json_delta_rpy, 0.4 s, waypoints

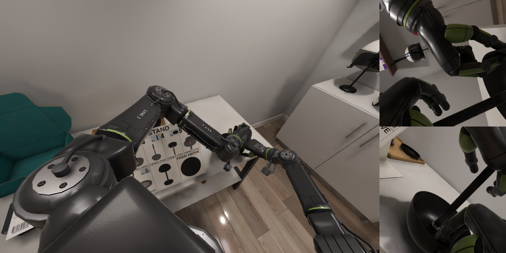R 571 68 50, 10 35 -93, 25 90 36, 0, tips 14 38 124, 23 50 124, 7 52 126, -10 43 56, -22 41 51. L 584 137 174, 71 59 -39, -64 77 0, 34, tips 15 -22 124, 24 -71 125, 6 -71 125, -10 -41 66, -21 -39 59. Base. Head 37 46. Camera 89 49 673, 55 41 -73, 60 -80 0

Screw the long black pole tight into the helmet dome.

{"right": {"position": {"x": 0.1, "y": 0.1, "z": 0.3}, "grip": 0.01, "thumb": {"thumb_x": 0.0, "thumb_y": 11.2, "thumb_z": -4.0}, "index": {"index_x": -1.4, "index_y": -5.6, "index_z": -2.5}, "middle": {"middle_x": -0.7, "middle_y": -5.9, "middle_z": -2.9}, "ring": {"ring_x": -0.3, "ring_y": -0.5, "ring_z": -0.5}, "little": {"little_x": 0.4, "little_y": 0.0, "little_z": 0.0}}, "left": {"position": {"x": 0.9, "y": 0.2, "z": 2.9}, "rotation": {"roll": -11.2, "pitch": 11.6, "yaw": 2.1}, "thumb": {"thumb_x": -0.1, "thumb_y": -0.5, "thumb_z": 0.1}, "index": {"index_x": 0.0, "index_y": -0.1, "index_z": 0.0}, "middle": {"middle_x": 0.0, "middle_y": -0.1, "middle_z": 0.0}, "ring": {"ring_x": 0.0, "ring_y": 0.1, "ring_z": -0.7}, "little": {"little_x": 0.4, "little_y": -0.1, "little_z": 0.2}}}
